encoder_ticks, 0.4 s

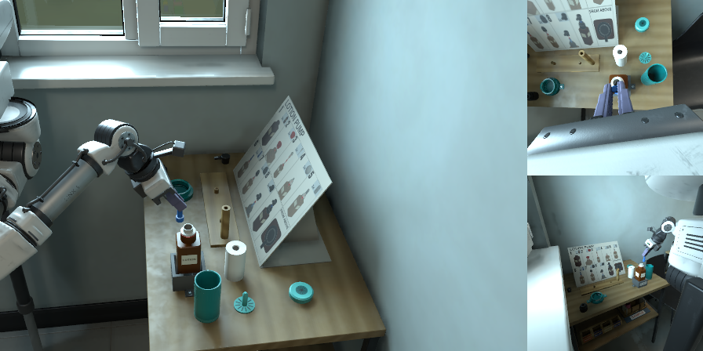R joints 94 86 -61 141 93 -83 -150, 603 -96 246, 52 16 -84, 29 -96 0, 11. Torso joints 603. Base. Camera 630 -1057 1034, 13 80 -59, 99 -10 8
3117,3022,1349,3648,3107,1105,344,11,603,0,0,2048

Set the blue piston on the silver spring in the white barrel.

3097,3020,1324,3640,3079,1113,353,8,603,0,0,2048
